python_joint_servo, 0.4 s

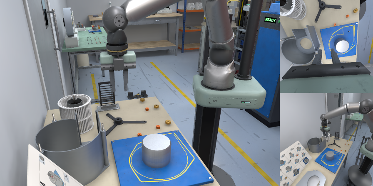R joints 23 35 -34 82 19 70 -75, 444 -407 279, -1 0 -100, -27 96 0, 30. Torso joints 569. Base. Camera 1136 -239 586, -90 -13 -42, -13 99 -2
arm.servo_j([0.403, 0.602, -0.588, 1.427, 0.336, 1.217, -1.304])
arm.gripper.move(0.030)
torso.move(0.569)
base.move(0.000, 0.000, 0.000)

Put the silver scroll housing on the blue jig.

arm.servo_j([0.552, 0.837, -0.494, 1.207, 0.388, 1.187, -1.450])
arm.gripper.move(0.029)
